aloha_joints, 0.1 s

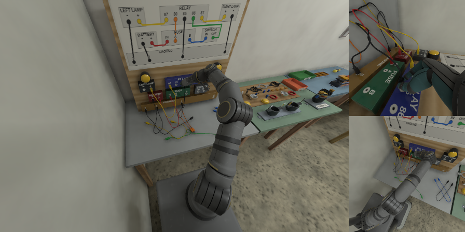R joints 42 46 35 59 29 60 -137, 650 -93 221, 69 0 -72, 0 100 0, 3, tips 14 26 105, 14 45 106, 5 37 53. Torso joints 518. Base. Head -15 48. Camera 15 138 669, 65 -17 -74, -26 -97 0
[0.729, 0.803, 0.616, 1.037, 0.514, 1.042, -2.385, 0.03, 0.014, 0.026, 0.105, 0.014, 0.045, 0.106, 0.005, 0.037, 0.053, 0.518, 0.000, 0.000, 0.000, -0.260, 0.839]

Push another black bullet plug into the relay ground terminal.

[0.712, 0.825, 0.609, 0.997, 0.505, 1.053, -2.376, 0.00, 0.014, 0.048, 0.096, 0.017, 0.028, 0.097, 0.005, 0.037, 0.053, 0.518, 0.000, 0.000, 0.000, -0.259, 0.839]
